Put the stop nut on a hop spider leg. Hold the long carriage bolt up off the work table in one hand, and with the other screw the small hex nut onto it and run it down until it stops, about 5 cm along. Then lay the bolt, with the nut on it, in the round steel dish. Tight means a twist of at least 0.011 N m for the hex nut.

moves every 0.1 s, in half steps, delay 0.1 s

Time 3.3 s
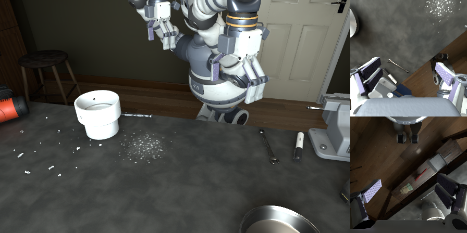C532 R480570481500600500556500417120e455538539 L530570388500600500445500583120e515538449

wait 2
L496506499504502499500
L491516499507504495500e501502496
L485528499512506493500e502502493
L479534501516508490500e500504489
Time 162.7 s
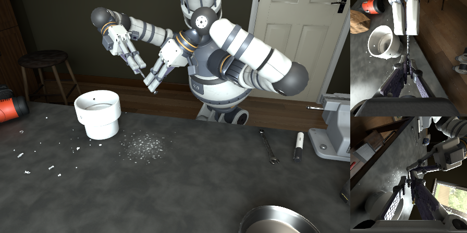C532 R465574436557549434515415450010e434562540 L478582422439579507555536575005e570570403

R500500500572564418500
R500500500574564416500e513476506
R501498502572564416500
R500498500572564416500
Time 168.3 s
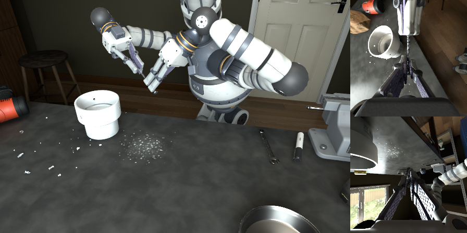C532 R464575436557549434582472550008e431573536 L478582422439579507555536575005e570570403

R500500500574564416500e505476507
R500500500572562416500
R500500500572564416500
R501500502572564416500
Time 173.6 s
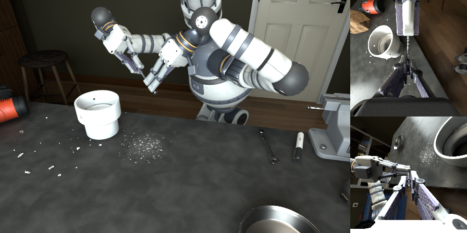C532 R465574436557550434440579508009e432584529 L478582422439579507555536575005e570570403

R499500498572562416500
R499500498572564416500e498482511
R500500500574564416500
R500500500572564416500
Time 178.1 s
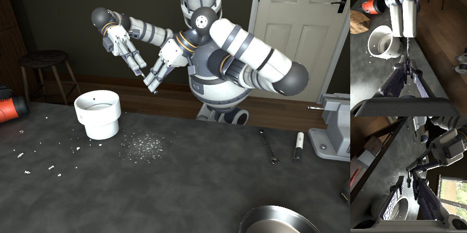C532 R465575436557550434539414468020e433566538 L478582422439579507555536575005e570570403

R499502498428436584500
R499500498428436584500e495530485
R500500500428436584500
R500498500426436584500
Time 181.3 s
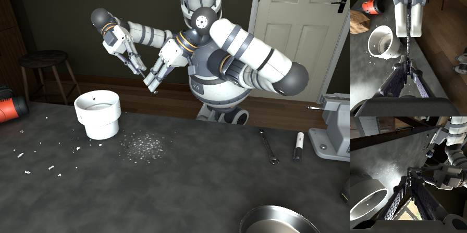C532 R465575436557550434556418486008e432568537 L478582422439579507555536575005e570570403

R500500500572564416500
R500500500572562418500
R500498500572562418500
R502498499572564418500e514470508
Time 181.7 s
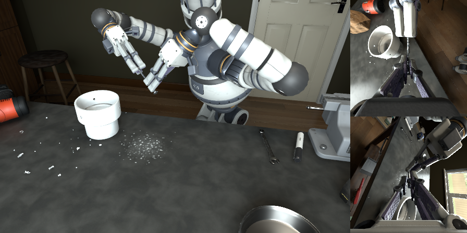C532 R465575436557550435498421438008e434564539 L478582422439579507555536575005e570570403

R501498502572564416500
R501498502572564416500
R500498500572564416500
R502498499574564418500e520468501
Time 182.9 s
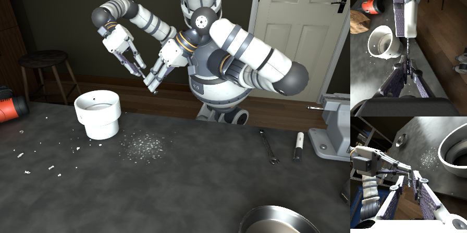C532 R465574436557550434427567488020e443548540 L478582422439579507555536575005e570570403

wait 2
R500502500471476532500
R500502500443450566500e478528504
R500502500428438584500
R500502500428436584500
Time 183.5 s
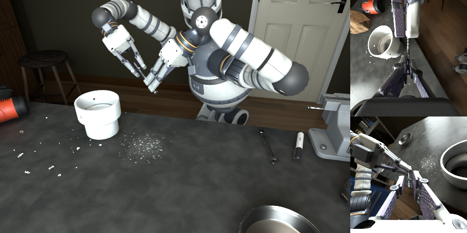C532 R465575436557550434418538458020e440552540 L478582422439579507555536575005e570570403

R501500502428436584500
R498502501428436582500e480534497
R498502501428436582500
R499502498426436584500e481538494
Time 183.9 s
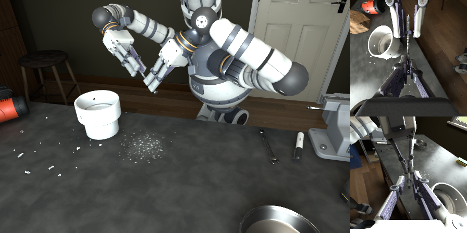C532 R465575436557550435445463425020e436559540 L478582422439579507555536575005e570570403

R500500500428438584500
R500500500428436584500
R498500501428436584500
R499502498428436584500e490536489
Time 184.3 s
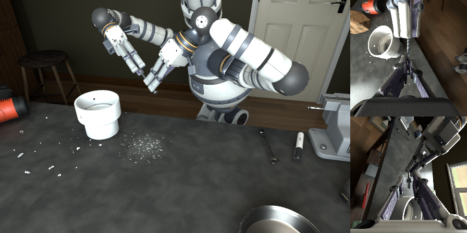C532 R465575436557550435514416448020e434565538 L478582422439579507555536575005e570570403

R499500498428438584500
R499500498428436584500
R500498500428436584500
R500500500428436584500e494530489
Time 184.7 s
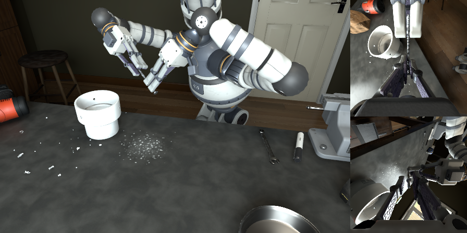C532 R465575436557550435572431509020e432570536 L478582422439579507555536575005e570570403

R499500498428436582500
R501500497426436584500
R502500499426436584500
R502498499426436584500e500524487
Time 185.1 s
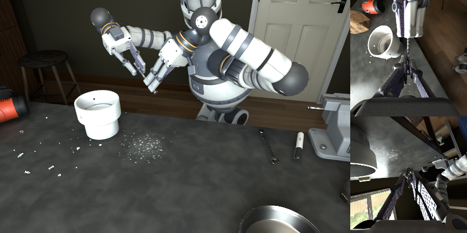C532 R465575435557550434577497564020e431576534 L478582422439579507555536575005e570570403

R500500500428438584500
R500500500428438584500
R500500500428436584500e502522487
R502498499428436584500
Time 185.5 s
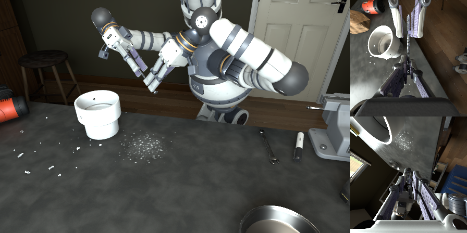C532 R465575435556550434533559573020e431579532 L478582422439579507555536575005e570570403

R502500499428436584500
R503498501428436584480e503520490
R501502502426436584500
R500500500435444573500
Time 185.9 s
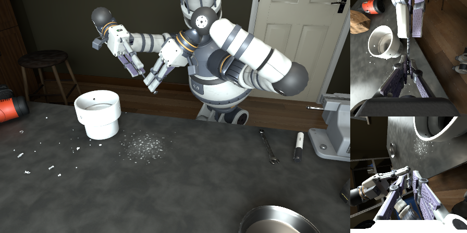C532 R465574435557550434455585526020e432584529 L478582422439579507555536575005e570570403

R500500500483486519500e501508497
R500500500536532459500
R499500498566558425500
R499500498572562416500
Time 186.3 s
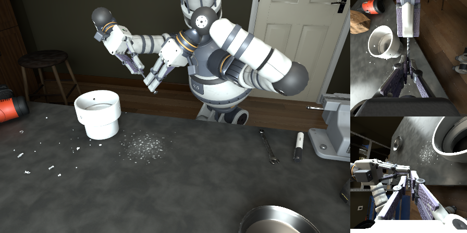C532 R465575435556550434453585524010e432583530 L478582422439579507556536575005e570570403

R500500500572564416500e497486510
R500500500572564416500
R500500500572564416500
R500500500572562416500
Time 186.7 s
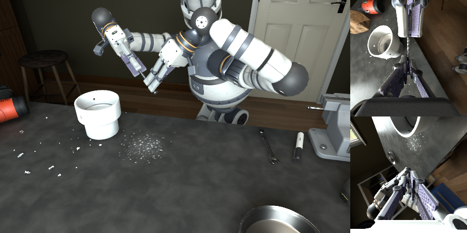C532 R465575435557550434523567570010e431579532 L478582422439579507556536575005e570570403

R500500500574564416500e501478508
R500502500574564416500
R500502500572562418500
R500502500572562416500e500476511
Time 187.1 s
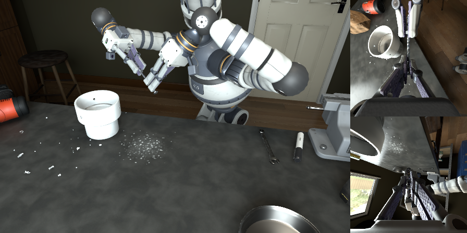C532 R465575435557550434576500565010e431575534 L478582422439579507555536575005e570570403

R500500500574564416500
R500500500572564418500e503478509
R500500500572564418500
R500500500572564416500
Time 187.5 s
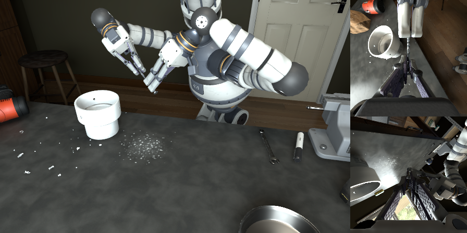C532 R465575435557550435573432512010e432570536 L478582422439579507555536575005e570570403

R500500500572564416500
R501500502572562416500e508472510
R503500501572562418500
R500500500572564418500
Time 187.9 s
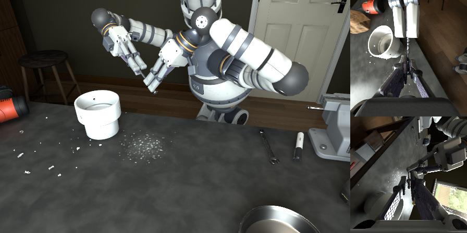C532 R465575435557550435524414456010e433565538 L478582422439579507555536575005e570570403

R502498499572564416500e512470509
R502500499572564416500
R500500500572564416500
R500498500574564418500e518468504
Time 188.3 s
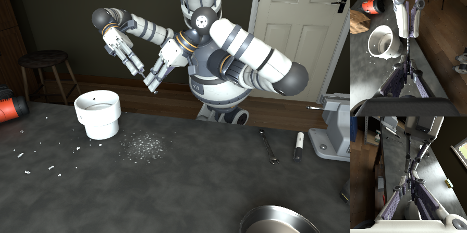C532 R465575435557549434447461425010e437558540 L478582422439579507555536575005e570570403

R502498499574564418500
R502500499572562418511
R500500500572564416500
R500500500567560422500
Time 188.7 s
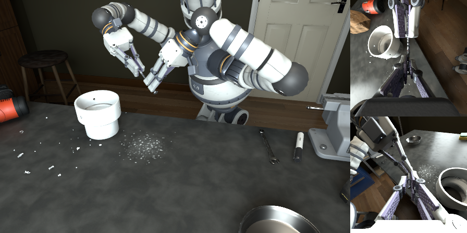C532 R466575435557550434418527449009e440553540 L478582422439579507555536575005e570570403

R499498498544538450500
R499500498518516480500
R500500500
hold
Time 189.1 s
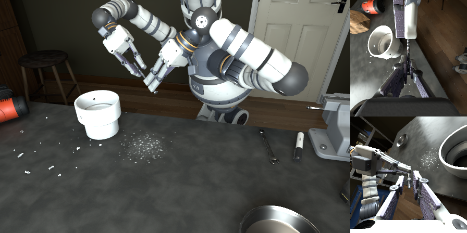C532 R465575435557550434427567488021e443549540 L478582422439579507555536575005e570570403

hold
hold
hold
R500500500471474532500e485518499
R500500500445450565500
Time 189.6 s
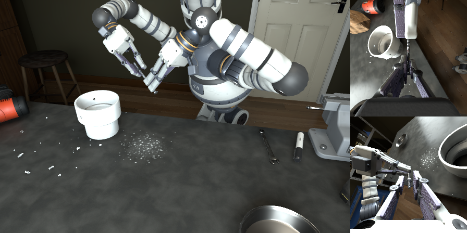C532 R466575435557550434426566486021e442550540 L478582422439579507555536575005e570570403

R498502501428438584500
R500502500428436584500e477536500
R500500500426436584500
R498502501428436584500
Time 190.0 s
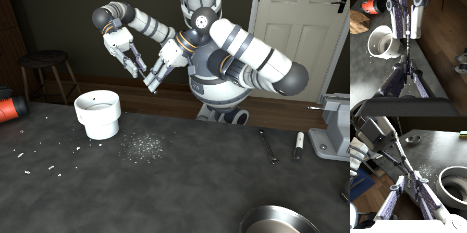C532 R466575435557550435424500435021e437556540 L478582422439579507555536575005e570570403

R500502500428436584500
R500500500428436584500
R498500501428438582500e483536494
R498500501428436584500
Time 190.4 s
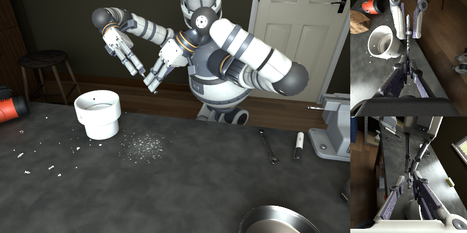C532 R465575435557550435477433429021e435562539 L478582422439579507555536575005e570570403

R497502499428436584500
R499500498428436584500
R499500498428436582500e491534488
R500500500428436584500
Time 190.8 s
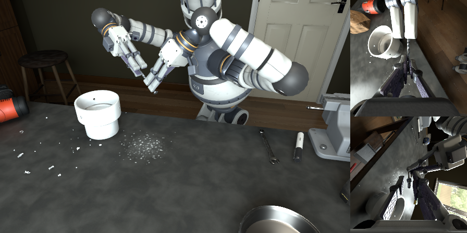C532 R465575435557550435539414468021e433567537 L478582422439579507555536575005e570570403

R500500500426436584500
R502498499426436584500
R501500497428438584500e495528487
R501500497428438584500
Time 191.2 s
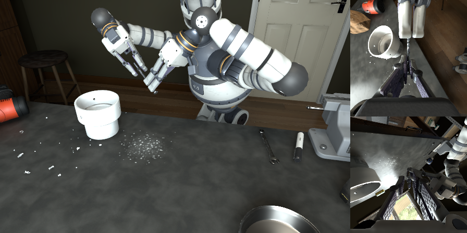C532 R465575435557550434582461541021e432574535 L478582422439579507555536575005e570570403

R500500500428438584500
R500498500428436584500
R500498500428436584500e501528485
R502500499428436584500
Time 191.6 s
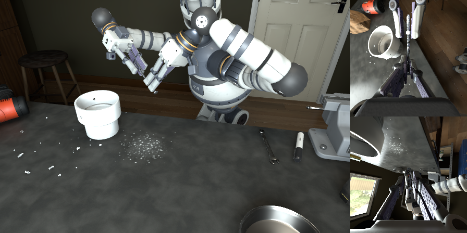C532 R465575435556550434556535575021e431578532 L478582422439579507555536575005e570570403

R502500499428436584500
R500502500428438584500
R500500500428436584500e503522490
R503500501428436584480
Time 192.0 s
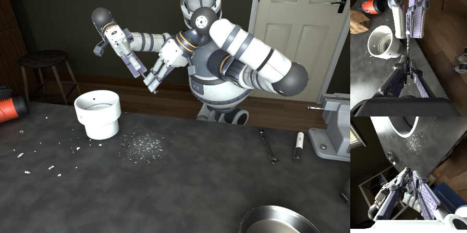C532 R465575435556550434488584553021e432582530 L478582422439579507555536575005e570570403

R502500499428436582500
R500500500435444573500e502514489
R500500500483486519500
R500500500536532459500
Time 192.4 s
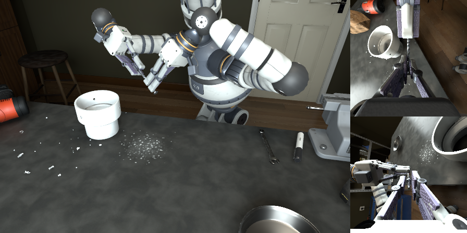C532 R465575435557549434435576500010e432585528 L478582422439579507555536575005e570570403

R500500500564556425500e497486510
R500500500572562416500
R500500500574564416500e498486507
R500500500574564416500
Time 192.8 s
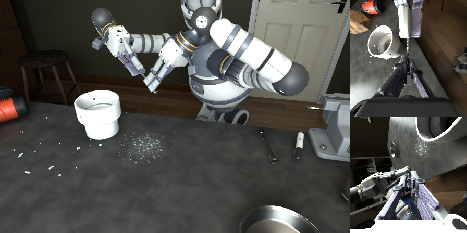C532 R465575435557549434487585552010e432582530 L478582422439579507556536575005e570570403

R500500500572564418500
R500500500572562416500
R500500500572562416500e500484506
R497500499572564416500
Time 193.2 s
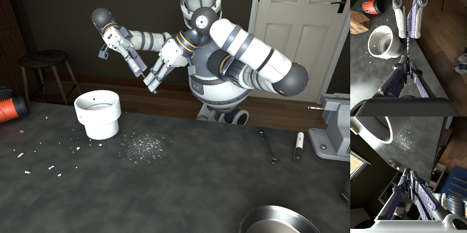C532 R465575435557549434555537575010e431578533 L478582422439579507555536575005e570570403

R499500498574564418500
R500502500574564416500
R500500500572564416500e502478510
R500500500572564416500
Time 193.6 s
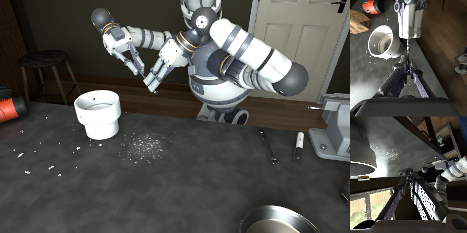C532 R465575435557550434582462543010e432573535 L478582422439579507555536575005e570570403

R500500500574564416500
R501502502574564416500
R501500502574564416500e506474511
R501500502572564418500
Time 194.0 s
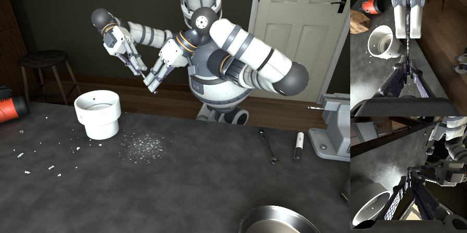C532 R465575435557550434556418486010e432569537 L478582422439579507555536575005e570570403

R500500500572564416500
R500498500572564416500
R500500500574564416500
R502498499574564416500e513472506
